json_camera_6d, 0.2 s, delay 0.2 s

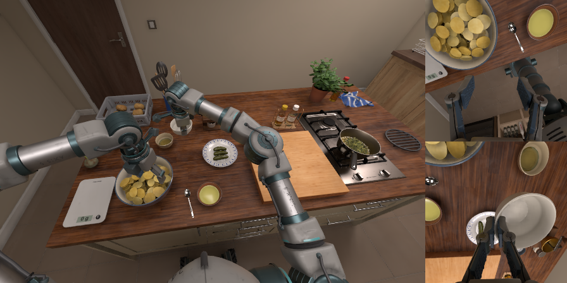R -129 -45 738, -6 51 86, -32 -82 47, 4. L -203 115 545, 1 65 76, 96 21 -18, 70. Base. Camera 764, 0 -65 -76
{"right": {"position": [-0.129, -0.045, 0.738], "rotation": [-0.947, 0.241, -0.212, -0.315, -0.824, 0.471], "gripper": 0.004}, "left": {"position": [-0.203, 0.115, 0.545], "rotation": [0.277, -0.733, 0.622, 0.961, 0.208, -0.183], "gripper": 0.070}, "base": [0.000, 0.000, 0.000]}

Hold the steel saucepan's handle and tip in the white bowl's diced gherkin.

{"right": {"position": [-0.132, -0.003, 0.813], "rotation": [-0.951, 0.229, -0.208, -0.303, -0.828, 0.472], "gripper": 0.000}, "left": {"position": [-0.201, 0.115, 0.546], "rotation": [0.277, -0.732, 0.622, 0.961, 0.209, -0.182], "gripper": 0.070}, "base": [0.000, 0.000, 0.000]}
